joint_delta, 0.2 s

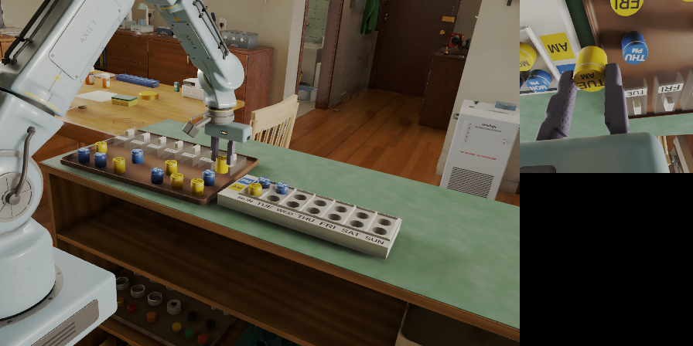R joints 2 36 -4 102 -9 49 -25, 573 -49 95, 0 0 -100, -6 100 0, 29. Torso joints 486. Base. Camera -247 -546 469, 83 39 -39, 45 -89 8

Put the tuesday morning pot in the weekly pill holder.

R558508499483498511452496
